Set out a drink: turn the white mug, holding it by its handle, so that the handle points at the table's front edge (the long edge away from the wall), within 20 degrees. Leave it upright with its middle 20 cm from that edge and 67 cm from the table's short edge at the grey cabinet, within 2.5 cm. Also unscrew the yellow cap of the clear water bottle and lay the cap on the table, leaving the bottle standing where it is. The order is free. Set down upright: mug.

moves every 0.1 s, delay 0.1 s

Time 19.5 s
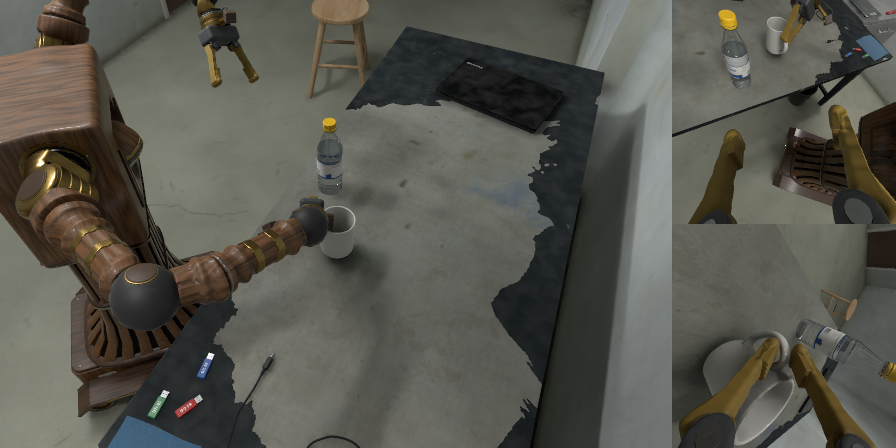C551 R489706425500571571506429571014e431647337 L443670497534567434439463430100e355603559

R500509498500502499500
R501514498500503499500
R501514498500504500500
R500510499
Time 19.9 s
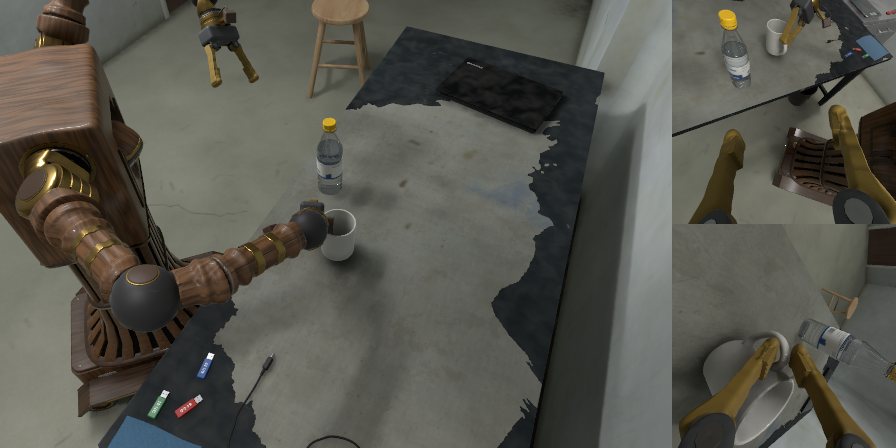C551 R490710425502570571508429570014e431649337 L443670497534567434439463430100e355603559

R500504499
hold
R499501499500500501522
hold
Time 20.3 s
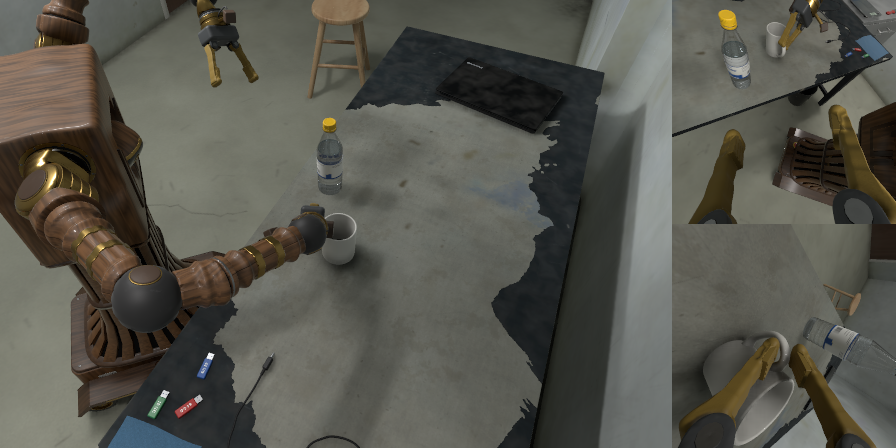C551 R490712425503570571509429570014e431649337 L442670497534567434439463430100e355603559

hold
hold
hold
hold
R498499499500500500500
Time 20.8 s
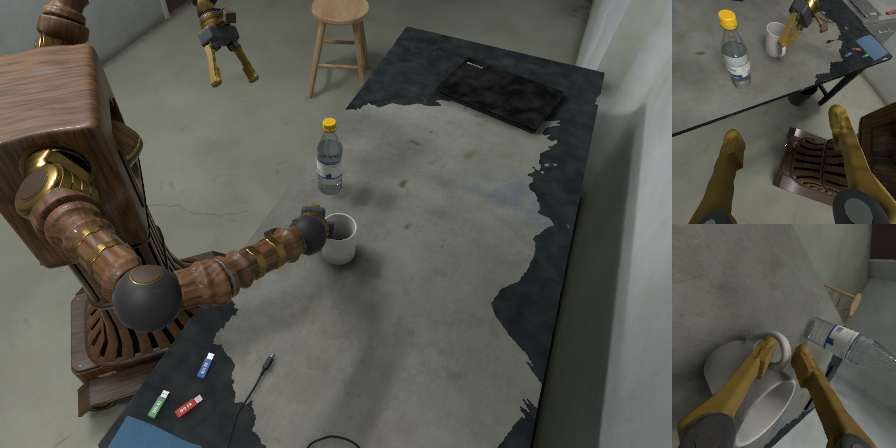C551 R491712425503570571509429570037e431649337 L443670497534567434439463430100e355603559

hold
hold
hold
R495489491
R492477482
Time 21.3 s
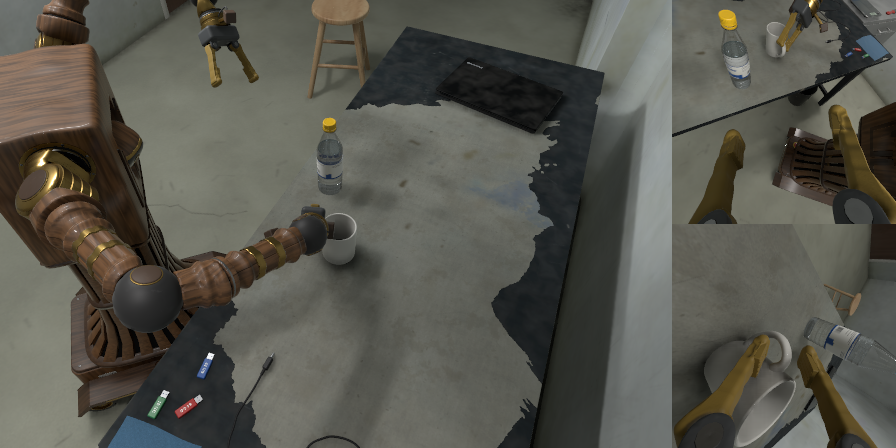C551 R490712425503570571509429570036e431649337 L443670497534567434439463430100e355603559

R490463475
R491454475499501501524e489496491
R495449485497505503500
R499449498494509505500
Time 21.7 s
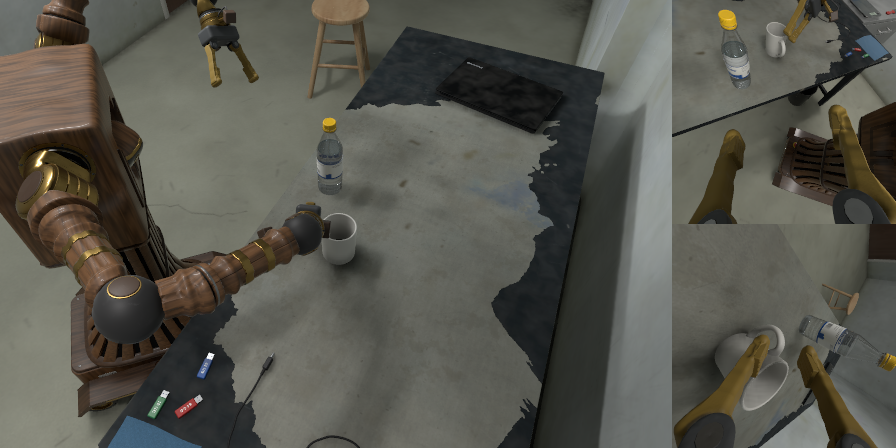C551 R488700418504571571510429570043e424648331 L442670497534567434439463430100e355603559

R502458512492514507500
R503468523490517508500
R504477528490519508500
R504481531489519508500
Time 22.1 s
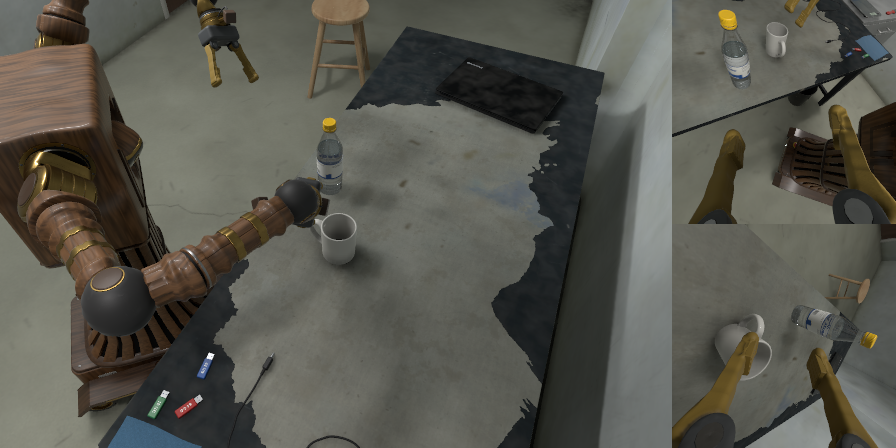C551 R489687422509577563526437573060e426638336 L443670497534567434439463430100e355603559

R504482531489520508500
R504483531489520508500
R504482531490520508500
R504482531490520508500e521468558 L500500498500499499500
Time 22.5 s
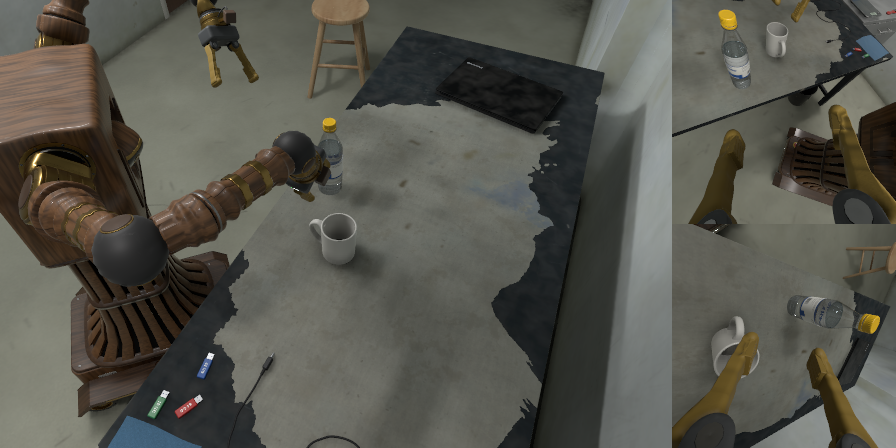C551 R491681432513586550549450572060e431624349 L443670497534567434439463430100e355603559

R503482531490520508500 L510509494500496493500
R503482531490520508500 L522519488501493486500
R504483531490519508500 L531527484501490481500
R504482531490519508500 L534529482501489479500
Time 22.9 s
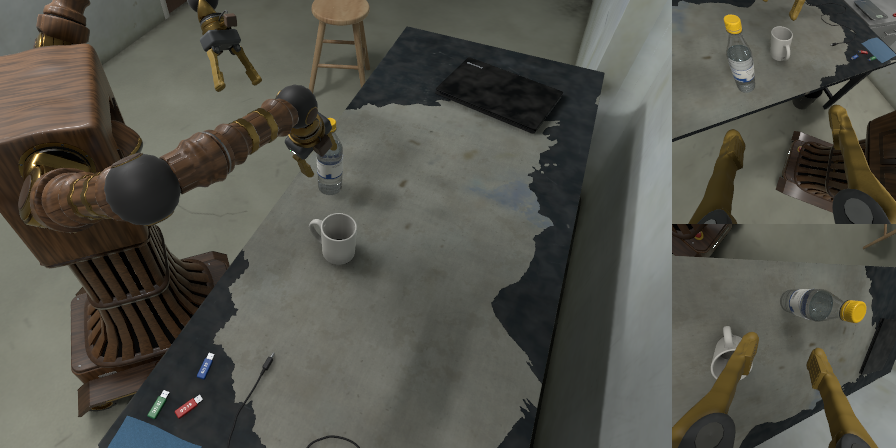C551 R493676443515592536569464563060e434613366 L447674495543564437439469427100e360606560

R504483531489519509500 L534530482501489478500
R503482531489520508500 L535530482501489478500
R503483531489520508500 L536530482501488478500
R502483531490520508500 L537531480501488478500
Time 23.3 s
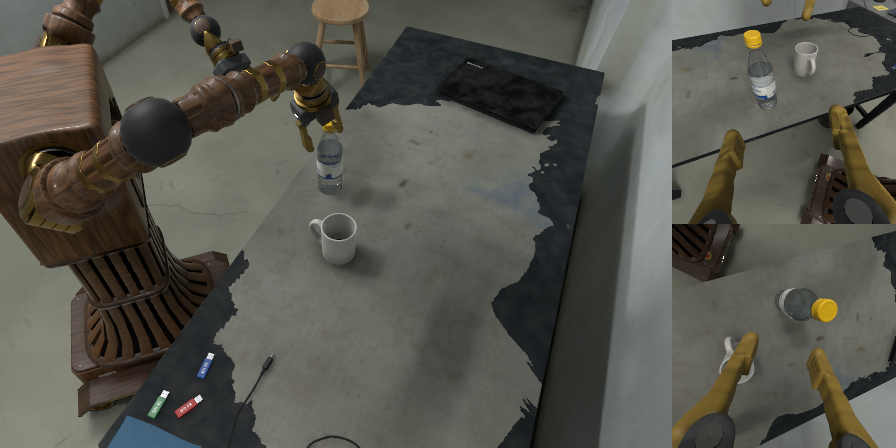C551 R495670453511597521584480550060e435607387 L460684489565552444443484419100e374616561

R502484531490519508500 L539533478500488478500e558563490
R501486530490519508500 L543536476500490480500
R500495528490518508500 L546538474500493485500
R498503524491516507500 L545537474500496491500
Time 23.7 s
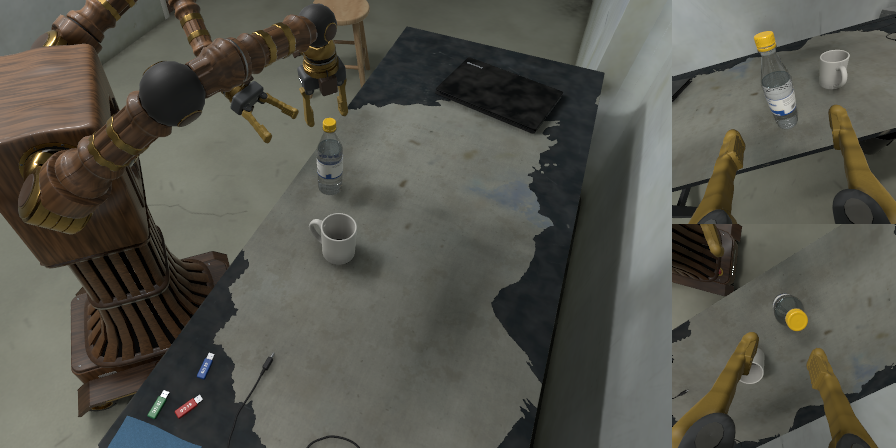C551 R497665464505600507595493531060e436611409 L474696483581536454452497413100e392634556

R497507516494511505500 L532527480
hold
hold
hold
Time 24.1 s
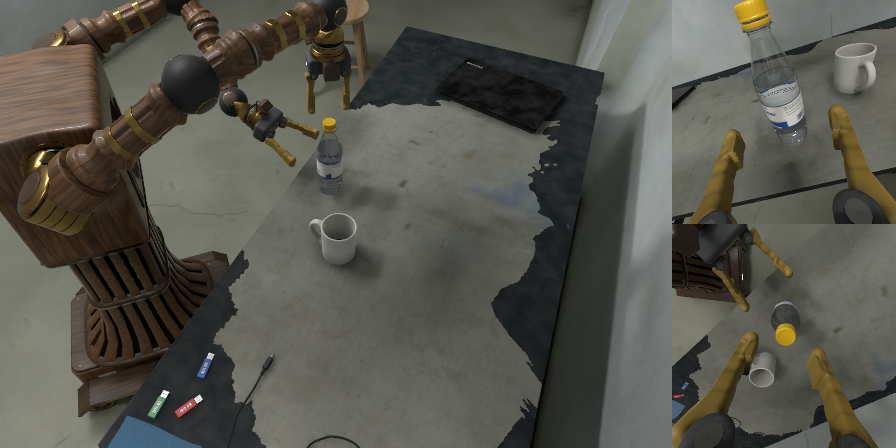C551 R497666470499600500598501519060e437617419 L484704477584531456454500411100e399643551

hold
hold
hold
hold
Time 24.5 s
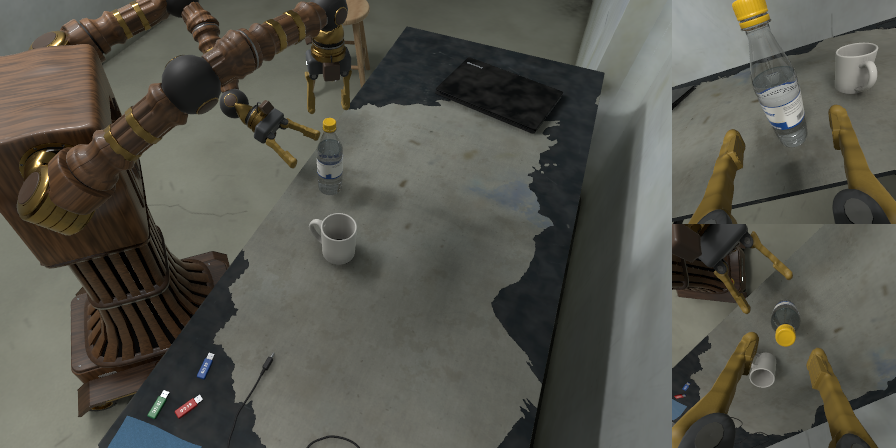C551 R497666470499600500598501519060e437617419 L484704477584531456454500411100e399643551

L498498499
hold
hold
hold
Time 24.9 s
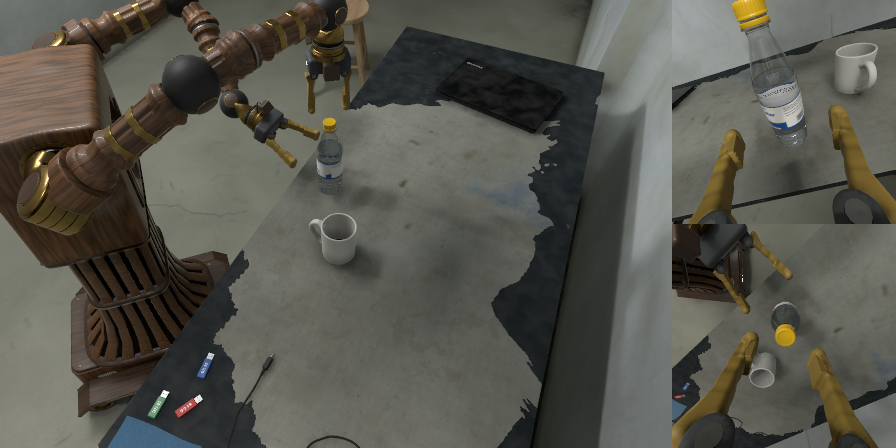C551 R497666470499600500598501519060e437617419 L484704477584531456454500411100e399643551

R496508497500500499492 L512503492500499500500
R496515497 L524507485
R497521497 L531509481
R498523497 L530509482
